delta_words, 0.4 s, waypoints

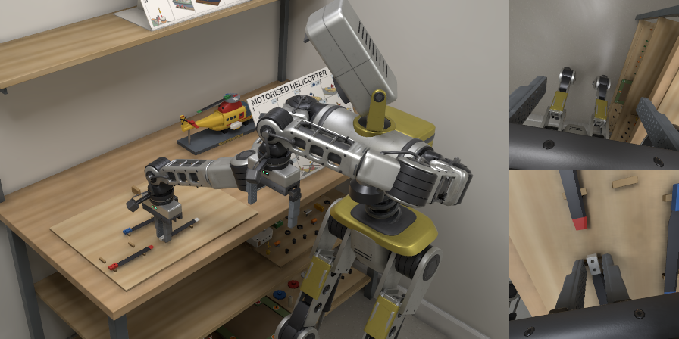R -228 1172 1494, 0 100 0, -73 0 68, 21. L 54 878 1215, 0 100 0, -71 0 70, 110. Base. Camera 1200, 1 54 84, 100 -2 0

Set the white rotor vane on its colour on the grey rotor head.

R close 21 L right 0
